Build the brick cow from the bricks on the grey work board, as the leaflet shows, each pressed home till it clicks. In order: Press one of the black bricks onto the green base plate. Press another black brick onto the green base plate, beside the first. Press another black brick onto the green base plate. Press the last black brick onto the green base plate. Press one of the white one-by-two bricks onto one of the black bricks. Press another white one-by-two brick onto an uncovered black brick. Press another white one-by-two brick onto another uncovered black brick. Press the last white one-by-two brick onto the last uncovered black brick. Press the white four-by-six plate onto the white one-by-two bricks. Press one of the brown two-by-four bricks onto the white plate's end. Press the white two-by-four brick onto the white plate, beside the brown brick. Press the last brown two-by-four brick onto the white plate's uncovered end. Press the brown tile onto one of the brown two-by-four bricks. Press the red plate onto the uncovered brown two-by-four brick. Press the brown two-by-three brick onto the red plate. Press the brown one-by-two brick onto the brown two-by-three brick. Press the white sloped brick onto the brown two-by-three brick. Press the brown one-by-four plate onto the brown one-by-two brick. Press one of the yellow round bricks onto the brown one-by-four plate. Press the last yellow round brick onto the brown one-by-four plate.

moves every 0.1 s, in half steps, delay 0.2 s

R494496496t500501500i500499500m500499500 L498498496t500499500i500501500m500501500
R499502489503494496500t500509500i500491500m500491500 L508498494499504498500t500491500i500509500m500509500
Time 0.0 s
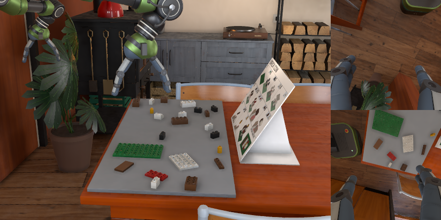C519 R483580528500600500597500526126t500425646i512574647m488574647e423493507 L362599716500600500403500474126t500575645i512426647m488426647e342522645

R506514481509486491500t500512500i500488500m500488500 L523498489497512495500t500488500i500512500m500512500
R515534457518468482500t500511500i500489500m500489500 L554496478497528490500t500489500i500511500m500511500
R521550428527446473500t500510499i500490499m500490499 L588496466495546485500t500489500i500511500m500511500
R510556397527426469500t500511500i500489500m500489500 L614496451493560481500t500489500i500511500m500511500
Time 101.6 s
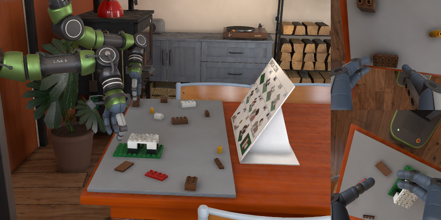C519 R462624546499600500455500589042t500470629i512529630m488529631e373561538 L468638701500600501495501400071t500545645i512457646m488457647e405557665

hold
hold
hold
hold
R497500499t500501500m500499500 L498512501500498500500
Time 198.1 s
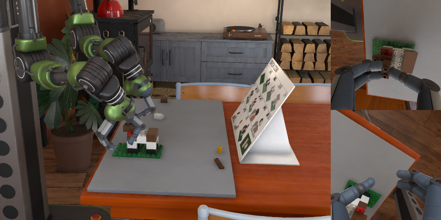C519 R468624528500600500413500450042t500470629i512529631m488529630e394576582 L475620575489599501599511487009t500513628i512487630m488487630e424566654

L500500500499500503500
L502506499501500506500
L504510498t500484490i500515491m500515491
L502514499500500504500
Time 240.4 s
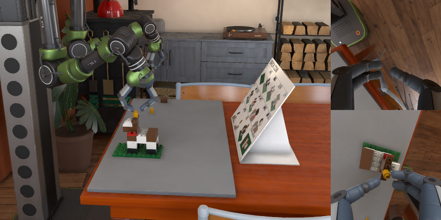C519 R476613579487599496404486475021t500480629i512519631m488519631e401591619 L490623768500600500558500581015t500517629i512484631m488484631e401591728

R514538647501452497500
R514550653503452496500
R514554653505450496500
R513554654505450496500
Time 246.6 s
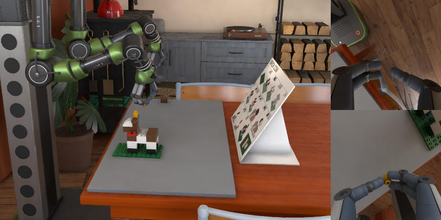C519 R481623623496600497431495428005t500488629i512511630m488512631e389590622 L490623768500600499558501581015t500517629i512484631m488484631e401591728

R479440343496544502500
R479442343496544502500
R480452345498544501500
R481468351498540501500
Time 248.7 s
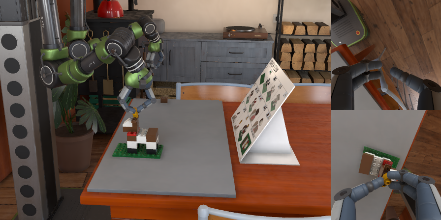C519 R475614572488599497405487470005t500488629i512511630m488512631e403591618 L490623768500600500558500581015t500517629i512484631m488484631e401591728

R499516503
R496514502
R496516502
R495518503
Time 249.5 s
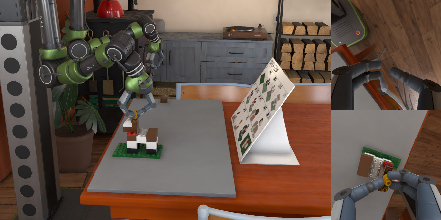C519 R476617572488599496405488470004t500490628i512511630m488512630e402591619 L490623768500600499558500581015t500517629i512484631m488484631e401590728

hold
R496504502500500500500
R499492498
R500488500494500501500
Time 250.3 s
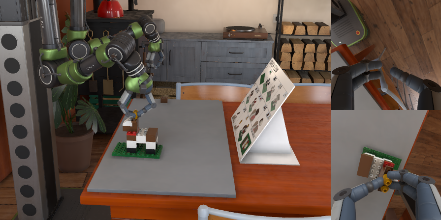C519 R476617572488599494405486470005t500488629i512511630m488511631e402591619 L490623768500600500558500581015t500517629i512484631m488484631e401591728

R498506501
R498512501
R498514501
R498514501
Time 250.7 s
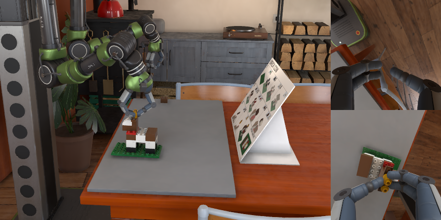C519 R475617573486599491406484470005t500488629i512511631m488511631e401591620 L490623768500600500558500581015t500517629i512484631m488484631e401591728

R497512504
R497512504
hold
hold
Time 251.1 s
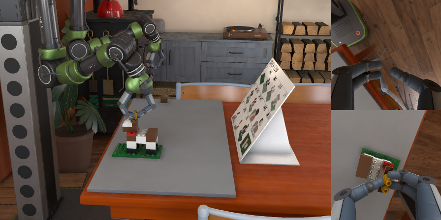C519 R475618573487599491406484471005t500489628i512511630m488511630e401591620 L490623768500600500558500581015t500517629i512484631m488484631e401590728

R498504501t500502500i500497499m500496498
R497500499t500501500i500499500m500498499
R499498498500500500500t500499500i500501500m500501500
Rt500498500i500502500m500502500
R497498499t500496500i500503500m500503500
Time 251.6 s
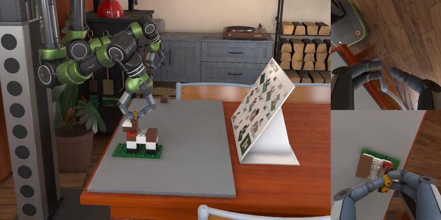C519 R475618572486599491406484471005t500489628i512511630m488512630e401591620 L490623768500600500558500581015t500517629i512484631m488484631e401591728

R497494499t500496500i500504500m500504500
R497484499
R497470499t500498500
R498460501t500498500
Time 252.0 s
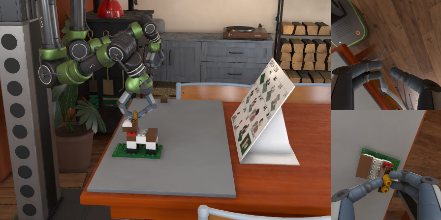C519 R475618572487599491406484471013t500485628i512515630m488515630e401591620 L490623768500600500558500581015t500517629i512484631m488484631e401591728

R498456501t500498501
R498468501
hold
hold
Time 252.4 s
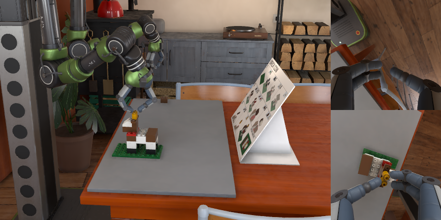C519 R475612572487599491406484471016t500483629i512516630m488517630e402591619 L490623768500600500558500581015t500517629i512484631m488484631e401591728

hold
hold
R492496484501502497500t500495500i500505500m500504500 Lt500504500i500496500m500496500
R486494462503504496500t500487500i500513500m500513500 L498502501t500513500i500487500m500487500
R473498426505506493500t500480508i500521508m500521508 Lt500520506i500480506m500480506
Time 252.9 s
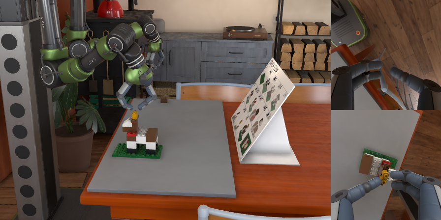C519 R475611572487599491406484471017t500482629i512516630m488517630e403591618 L490623768500600500558500581015t500517629i512484631m488484631e401591728

R462506394506510490500t500479514i500522515m500522515 Lt500523515i500481513m500481513
R452514370507512488500t500486513 Lt500516513
R448520356507514488500t500492507 Li500494507m500494507
R446522353506514486500 Li500495503m500495503
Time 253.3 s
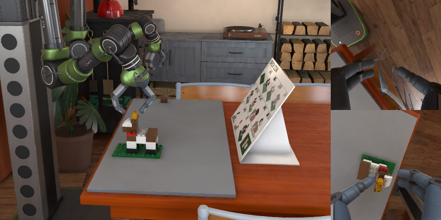C519 R472611563489599493405488473055t500464637i512536638m488536638e405591616 L490623768500600499558501581052t500536636i512466637m488466637e401591728

R450522360506512486500t500499501 Li500496502m500496502
R458516387504510489500
R469512417503508492500
R480506454
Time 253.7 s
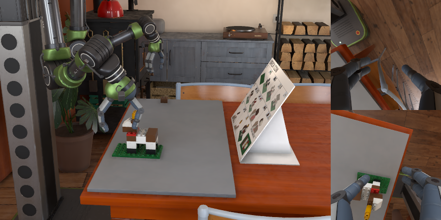C519 R465614541497600499402496480070t500456644i512543645m488543645e408589607 L490623768500600499558501581069t500544644i512458644m488458645e401591728

R490502478
hold
hold
hold
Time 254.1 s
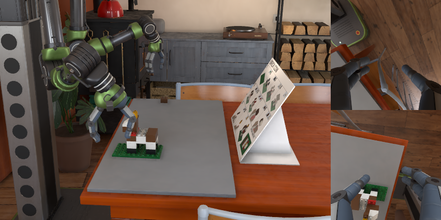C519 R461616530500600500401500483070t500456644i512543645m488543645e409588601 L490623768500600500558500581070t500544644i512457645m488457645e401591728

hold
hold
R499498503
hold
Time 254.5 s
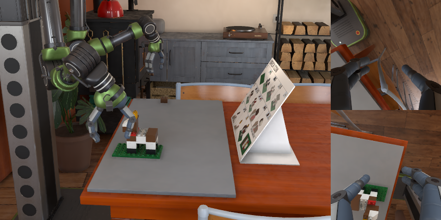C519 R461616530500600500401500483070t500456644i512543645m488543645e409588601 L490623768500600500558500581070t500544644i512457645m488457645e401591728

L499500503
R497498504
hold
hold
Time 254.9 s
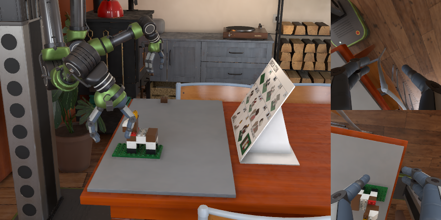C519 R461616530500600500401500483070t500456644i512543645m488543645e409588601 L490623768500600500558500581070t500544644i512457645m488457645e401591728

hold
hold
hold
hold
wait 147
done
